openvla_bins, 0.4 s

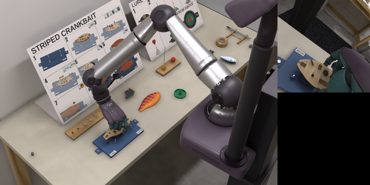R -84 138 1748, -1 70 72, 72 50 -48, 34, tips 15 14 124, 15 81 125, 6 45 63, -10 43 56, -22 42 51. Base. Camera 1408, 1 -70 -71

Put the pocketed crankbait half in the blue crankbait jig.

127 130 133 130 129 126 50 128 128 128 128 128 128 128 128 128 128 128 128 128 128 128 128 128 128
